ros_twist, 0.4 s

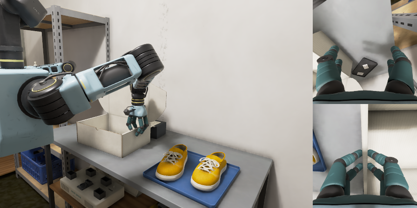R 501 -102 92, 0 0 -100, -14 99 0, 7, tips 19 -11 132, 19 12 132, -19 12 132, -19 -11 132. L 432 335 159, 14 2 -99, 36 93 7, 112, tips 19 66 131, 19 -66 131, -19 -66 131, -19 66 131. Base. Camera -147 -751 426, 75 62 -21, 64 -76 3

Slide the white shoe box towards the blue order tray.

right_twist: {linear: {x: -0.015, y: -0.103, z: -0.001}, angular: {x: 0.00, y: 0.00, z: -0.03}}
right_gripper: {position: 0.000}
right_thumb: {thumb_x: 0.000, thumb_y: 0.030, thumb_z: -0.018}
right_index: {index_x: 0.000, index_y: -0.049, index_z: -0.029}
right_middle: {middle_x: 0.000, middle_y: -0.049, middle_z: -0.029}
right_ring: {ring_x: 0.000, ring_y: 0.047, ring_z: -0.028}
left_twist: {linear: {x: 0.000, y: 0.000, z: 0.000}, angular: {x: 0.00, y: 0.00, z: 0.00}}
left_gripper: {position: 0.112}
left_thumb: {thumb_x: 0.000, thumb_y: 0.000, thumb_z: 0.000}
left_index: {index_x: 0.000, index_y: 0.000, index_z: 0.000}
left_middle: {middle_x: 0.000, middle_y: 0.000, middle_z: 0.000}
left_ring: {ring_x: 0.000, ring_y: 0.000, ring_z: 0.000}
cmd_vel: {linear: {x: 0.000, y: 0.000}, angular: {z: 0.000}}
